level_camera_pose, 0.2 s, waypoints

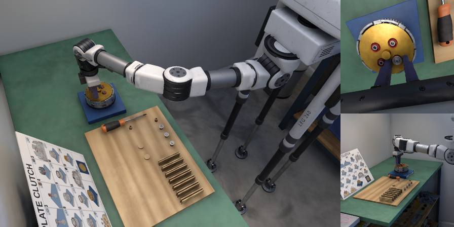R -260 829 754, -1 100 0, 41 0 -91, 26. Base. Camera 933, 5 78 62, 100 -7 0
R435707438499600500541500409026 B500500500

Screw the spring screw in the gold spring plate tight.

R435707438499600500570500429034
